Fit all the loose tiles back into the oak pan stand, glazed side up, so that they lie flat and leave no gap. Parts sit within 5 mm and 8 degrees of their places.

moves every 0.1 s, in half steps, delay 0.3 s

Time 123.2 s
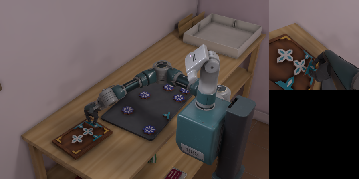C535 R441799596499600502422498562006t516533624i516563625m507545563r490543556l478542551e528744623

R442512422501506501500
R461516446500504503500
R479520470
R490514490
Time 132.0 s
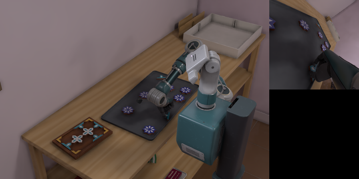C535 R542810627526596496524498597008t515530625i516562626m506543575r490540566l479539559e578726651

R501484499m500500497r500500497l501501497
R497470497500498500500m500500497
R482460490500488500500i501489496m500500497r500500497
R462456481500476500500m500500497r500501497l500500498e476468487
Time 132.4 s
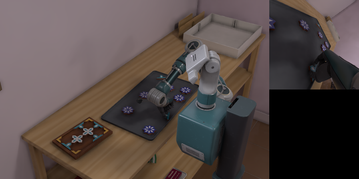C535 R542810627526596496524498597007t515530624i516561626m506544571r490540563l479539556e579725651

R434466473500460500500e453468481
R415480466500448500500m500500497r500501497l500500498e441476477
R408492464500444500500
R408496464501442501500
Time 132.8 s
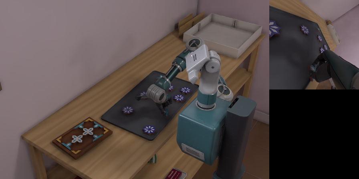C535 R536801626527596499511498599007t515530624i515561625m506544567r490540559l479540553e574719649

R410498463501442501500m500501497r500501499l500501499
R410500463500442500500e456490479
R410500463500442500500e462494481
R410500463499442501500r499501499l500501500e469496483
